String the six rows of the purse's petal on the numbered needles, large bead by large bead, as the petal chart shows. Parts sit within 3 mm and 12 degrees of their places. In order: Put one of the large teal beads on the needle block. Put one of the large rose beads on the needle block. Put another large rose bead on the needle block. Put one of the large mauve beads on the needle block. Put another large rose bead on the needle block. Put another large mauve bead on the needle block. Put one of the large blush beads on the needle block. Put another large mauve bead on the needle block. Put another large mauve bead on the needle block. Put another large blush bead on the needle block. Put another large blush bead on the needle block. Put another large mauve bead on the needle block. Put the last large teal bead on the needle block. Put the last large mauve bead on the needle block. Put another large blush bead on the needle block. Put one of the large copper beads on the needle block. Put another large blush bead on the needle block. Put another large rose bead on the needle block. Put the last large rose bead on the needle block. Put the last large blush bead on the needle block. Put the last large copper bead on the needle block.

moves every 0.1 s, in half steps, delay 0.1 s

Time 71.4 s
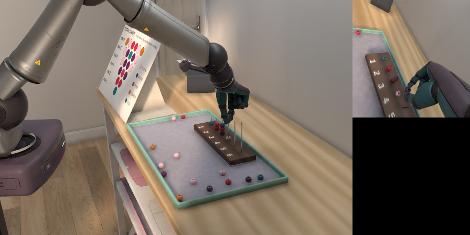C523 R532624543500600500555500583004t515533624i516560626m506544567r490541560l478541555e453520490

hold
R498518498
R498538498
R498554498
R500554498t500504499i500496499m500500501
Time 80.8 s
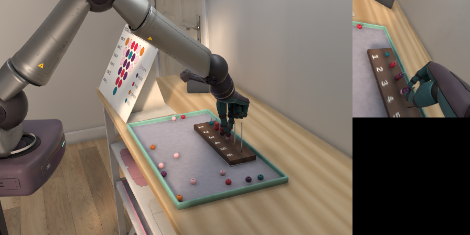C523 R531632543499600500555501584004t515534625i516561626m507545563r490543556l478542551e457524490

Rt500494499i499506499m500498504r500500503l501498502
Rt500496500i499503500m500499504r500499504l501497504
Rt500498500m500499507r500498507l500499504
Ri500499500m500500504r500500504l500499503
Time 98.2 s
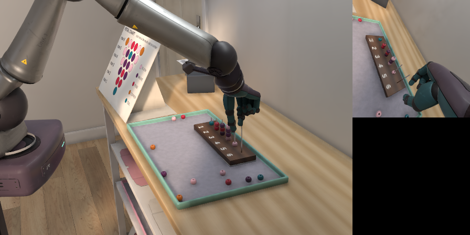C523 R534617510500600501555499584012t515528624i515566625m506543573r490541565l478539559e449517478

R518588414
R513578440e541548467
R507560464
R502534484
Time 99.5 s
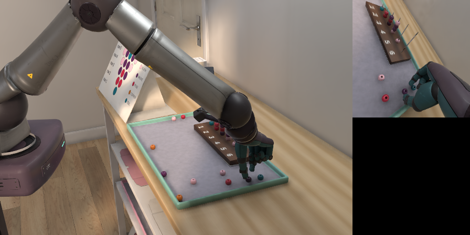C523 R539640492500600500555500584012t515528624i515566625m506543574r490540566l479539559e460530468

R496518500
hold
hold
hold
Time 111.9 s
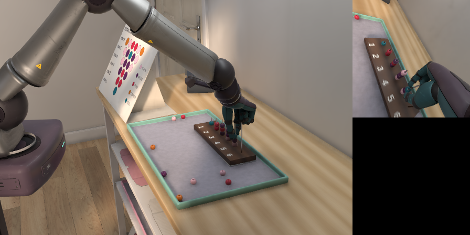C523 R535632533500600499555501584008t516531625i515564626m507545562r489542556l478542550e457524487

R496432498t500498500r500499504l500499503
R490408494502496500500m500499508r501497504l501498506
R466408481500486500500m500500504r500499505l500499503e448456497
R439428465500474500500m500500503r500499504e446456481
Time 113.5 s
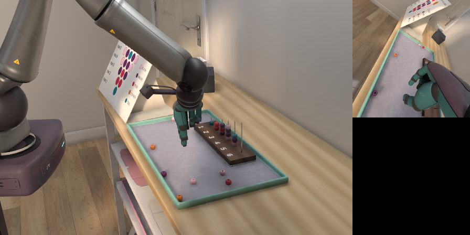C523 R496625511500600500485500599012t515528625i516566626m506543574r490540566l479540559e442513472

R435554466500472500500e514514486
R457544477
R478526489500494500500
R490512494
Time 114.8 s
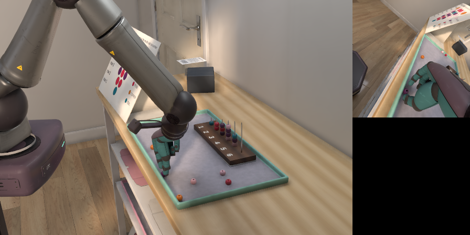C523 R484642504499600500466500594012t515528625i516566626m506543574r490540566l479540559e448518468

R498508500
hold
hold
Rt500505500i500495500
hold
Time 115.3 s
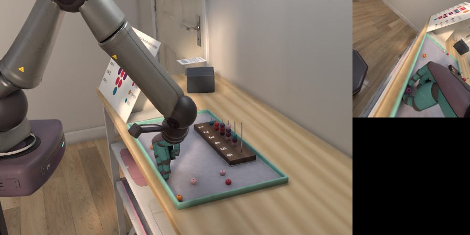C523 R484644505499600500466500594012t515528625i516566626m506543574r490540566l479540559e449520467

Rt500505500i500494500
Rt500505500i501494500
R498500498t500505500i501494500
Rt500502499i500496499
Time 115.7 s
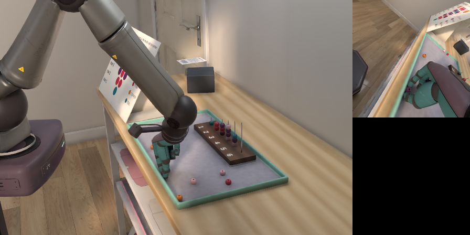C523 R484644505499600500466500594004t515533625i516561626m506543574r490540566l479540559e449520467

Rt500506498i501492497m500500499r500500499l500500499
Rt501509497i502489496m501500497r500500497l500500497
R500494500t501510497i501491497l501500497
R502482500t501511497i501491497m500500497r500500497
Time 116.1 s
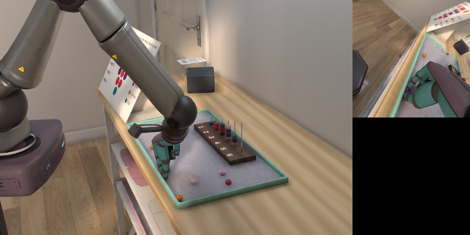C523 R484644504499600500466500594002t515533625i516559626m506543573r490540565l478540558e449520467

R518464510500506500500m500500497r500500497l501501498
R541448523500514500500m500500497l500500498
R567440536500524500500m500500497r500500497l500500498
R583440546500532500500m500500497l500500498
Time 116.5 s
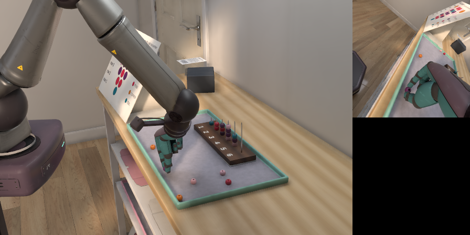C523 R487639506499600499469500595002t515534625i516559626m507544569r490540561l479540555e447518469

R589444550502540500500m500500497r500501497l500501498
R589450550502542500500
R589454548500544498500m500500497r500501498l500501498
R587458548500544498500
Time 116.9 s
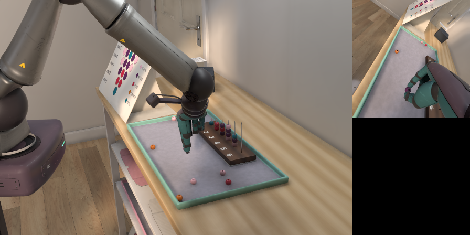C523 R502629515499600500490500599002t515534625i516559626m507544565r490540558l478541553e447517473

R589458550500544498500e511502542
R593460550500544498500m500501499r500501499
R595462552500542498500
R597466552500538498500
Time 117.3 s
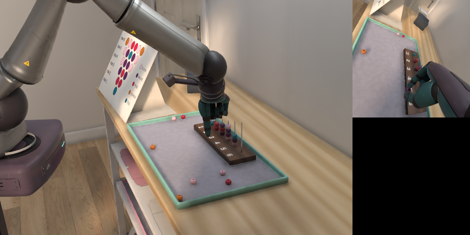C523 R518622523499600499516501599002t515534625i516559626m507544563r490541557l478541551e449517479

R585474546500528498500r499502499
R565486534500518498500
R539496521
hold
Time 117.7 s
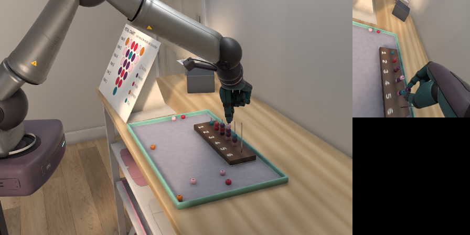C523 R533618532499600499534501594003t515534625i516559626m507545563r490543556l478541551e454521486

hold
hold
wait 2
R498500496
R498504494
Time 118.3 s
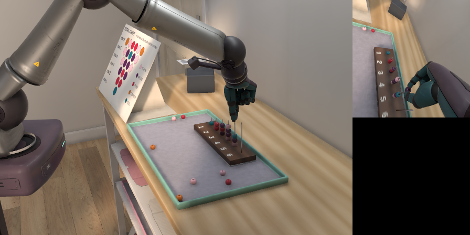C523 R535618533500600499535501594003t515534625i516559626m507545563r490543556l478541551e455522487

R498508496
R498512496
R498512498
R498512498
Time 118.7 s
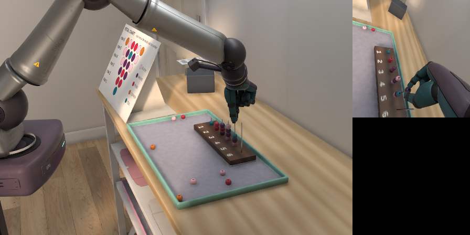C523 R535619533500600499535501594003t515534625i516559626m507545563r490543556l478541551e455522487

R498512498
R498512498
R498512498
R498512498
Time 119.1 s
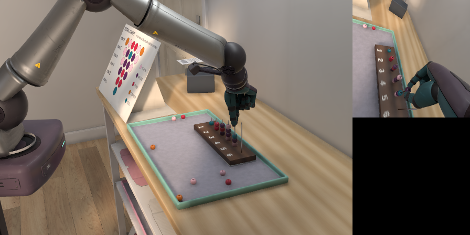C523 R535622533500600499535501594003t515534625i516559626m507545563r490543556l478541551e456523487

R498512498
R498512498
R498512498
R498512498
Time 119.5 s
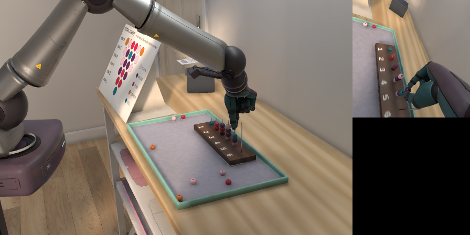C523 R535624533500600499535501594003t515534625i516559626m507545563r490543556l478541551e457524487

R498512498
R498510498
R498510498
R498510498t501506499i501495499
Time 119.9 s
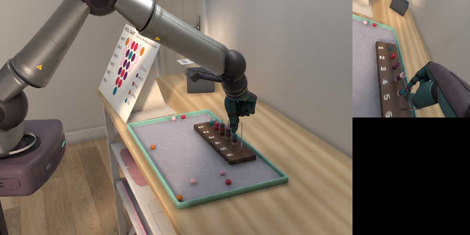C523 R535627533500600499535501594003t515534625i516559626m507545563r490543556l478541551e458525486

R498510498t501500500i500499500
Rt500498500i500502500
Rt500496500i500504500
R496500498t499494499i499506499m500500502r500499502l500499502
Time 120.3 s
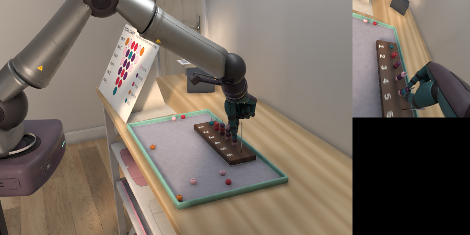C523 R535629533500600499535501594005t516532625i516560626m507545563r490543556l478541551e459526486

Rt500496499m500497504r501496503l501497503
Rt500498500m500499507r500499505l501498505
Rm500500504r500499503
R498496498m500500503r500501505
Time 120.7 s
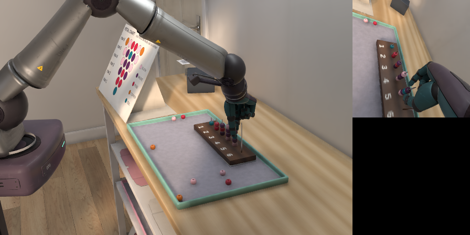C523 R535629533500600499535501594012t515527624i515566625m507542567r490540559l479539554e459526486

R498484498502500500500m500500502l500500502
R498466498r500501503
R496438494m499500502r500500502l500500502
R490416486502502500500m499500502
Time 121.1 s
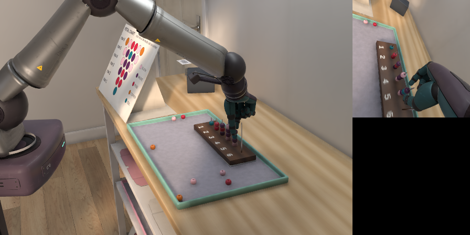C523 R535627533500600500535500594012t515527625i515566625m507543570r490541564l478539557e458525486

R469422463502504500500m500500502l501500502e446452493
R448446435500508500500m500500502r500499501e438448481
R430482416500512500500
R424510406500514500500m500501502
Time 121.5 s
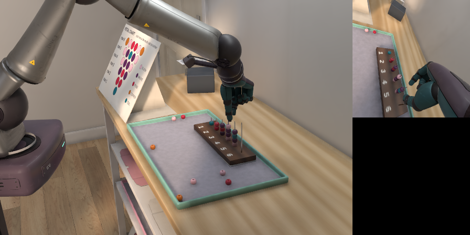C523 R531615528500600501537499593012t515527625i515567625m506542572r490541565l479539560e450518484

R422534406500516500500
R424546406500516500500
R424556410500516502500
R426562412500516502500
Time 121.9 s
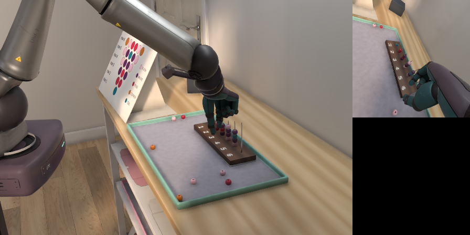C523 R519619512500600501545499589012t515527625i515567625m506543574r490540566l479539560e441512477

R432568418500514500500
R438568427500512500500
R455560447
R469546467
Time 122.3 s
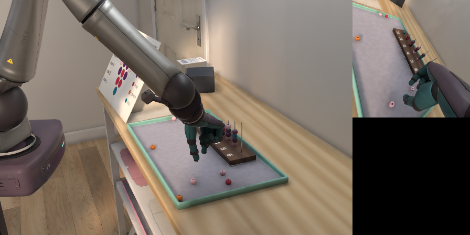C523 R507630497500600501553499585012t515527625i515567625m506543574r490540566l479539560e438512468

R484528484
hold
hold
hold
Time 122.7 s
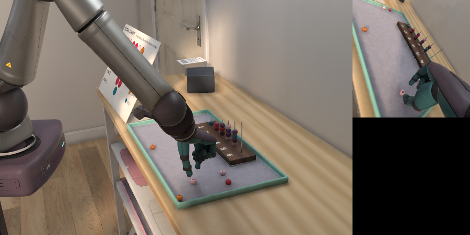C523 R504636493500600501554499584012t515527625i515567625m506543574r490540566l479539560e440514464

R498514500498502500500e512506504
R498530500
R496538500
R498534498
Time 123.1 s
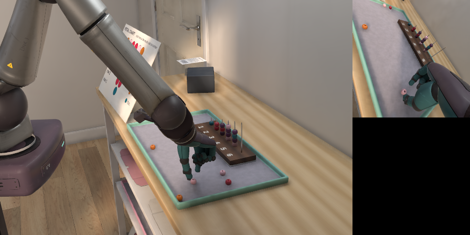C523 R504639493500600500555500584012t515527625i515567625m506543574r490540566l479539560e441515464

R496526498
R498516500
R498508500
hold
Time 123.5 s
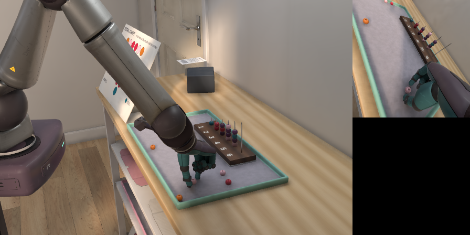C523 R504644493500600500555500584012t515527625i515567625m506543574r490540566l479539560e444518461

hold
Rt500506500i500496501
hold
R498500500t500506500i501495500
Rt500506499i501492499
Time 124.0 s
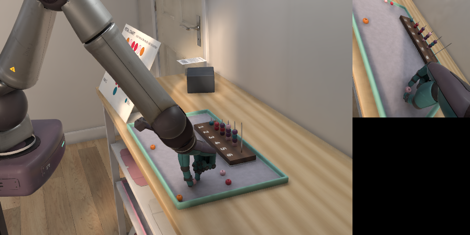C523 R504644493500600500555500584006t515532625i515564626m506543574r490540566l479539560e445518461

Rt500505500i501492500
Rt500502499i500496499
Rt500507498i501493497m500500498r500500499l500500498
Rt501511496i502490496m500500497r500500497l500500497
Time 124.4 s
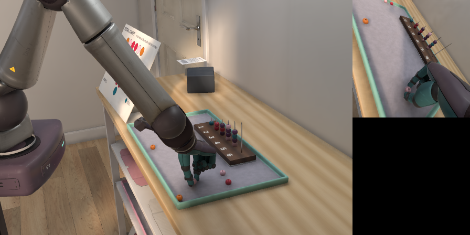C523 R504644493500600500555500584003t515534625i515561626m506544574r490540566l479539560e445518461

R498498500m500500497
R500486502i502490497m500500497r500500497l501500497
R504470508m500500497r500500497
R521450526i501490497m500500497r500500497l501501498
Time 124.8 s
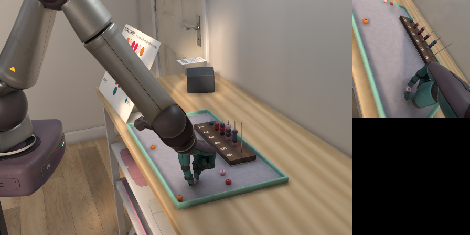C523 R504643493500600500555500584002t515535624i516561626m507544570r490540562l479539556e444518461

R537436547m500500497r500500497l500500498
R554428567
R564428581m500500497r500501497l500500498
R568432586
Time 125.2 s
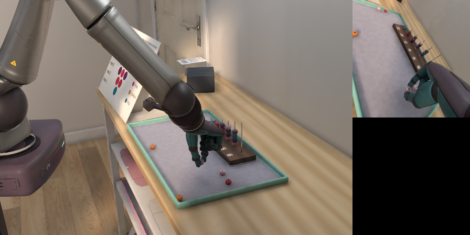C523 R510632501500600500555500584002t516535624i515561626m507544567r491540559l479539554e442514469

R572436588m500500497l500501498
R572440590500500500500r499501499
R574446592
R572456590m500501499r499501499l500501499
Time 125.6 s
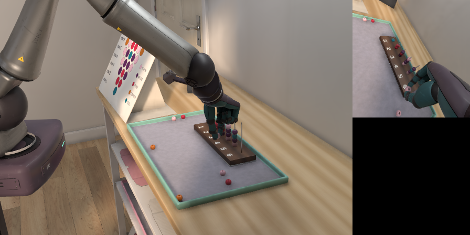C523 R523622517500600500555500584002t516535624i515561626m507544564r490541557l479540552e444513479

R568466586e533524559
R554484567
R535500545
R517508522
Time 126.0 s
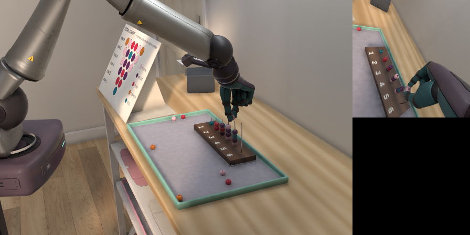C523 R534617531499600500555501584002t516535624i515561626m507545563r490542556l478541551e449517489

hold
hold
hold
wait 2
R496500496
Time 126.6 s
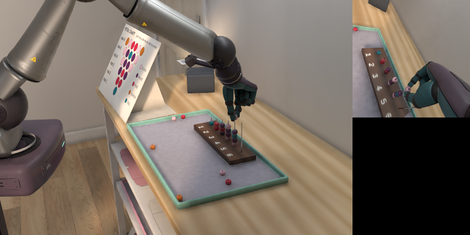C523 R535618533500600500555500584002t516535624i515561626m507545563r490542556l478541551e451518491

R496502494
R496506494
R496508496
R498512498
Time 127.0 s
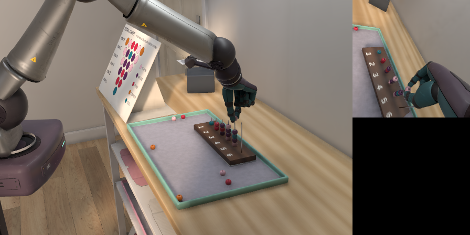C523 R535619533500600500555500584002t516535624i515561626m507545563r490542556l478541551e451518491

R498512498
R498514498
R498512498
R498512498
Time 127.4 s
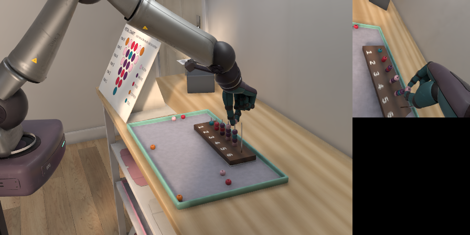C523 R535622533500600500555500584002t516535624i515561626m507545563r490542556l478541551e452519490

R498512498
R498512498
R498512498t500507498i501492498r500501500
R498510498t500502499i500497499
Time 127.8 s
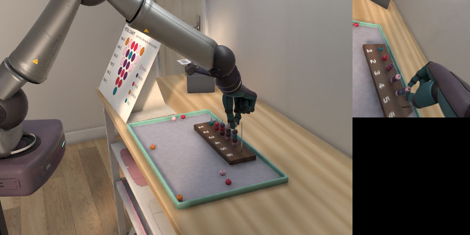C523 R535624533500600500555500584002t516535624i515561626m507545563r490542556l478541551e453520490

R498508498t500499500i500501500r500499500
Rt500497500i500503500r500499500
Rt500496500i499505500
Rt500495500i500505500m500498503r500500503l500499501
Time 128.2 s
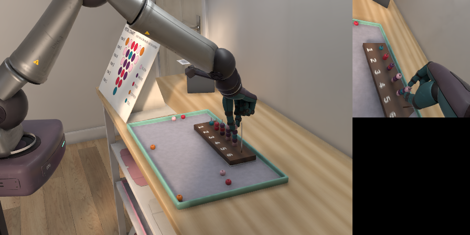C523 R535625533500600500555500584006t515532624i515563626m507545563r490541556l478541551e454521490

Ri500502500m500498505r500499504l500498505
Rm500499507r500499507
Rm500500504
R498492498r500500504l501500504
